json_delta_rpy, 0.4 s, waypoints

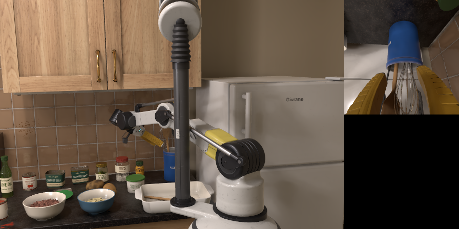R 446 635 204, 64 -48 -59, 51 85 -14, 64. Camera -989 -427 625, 82 55 -15, 56 -83 -2

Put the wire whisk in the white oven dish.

{"arm": {"position": {"x": 25.8, "y": 5.2, "z": -3.2}, "rotation": {"roll": 0.0, "pitch": 0.1, "yaw": 4.1}, "grip": 0.57}}
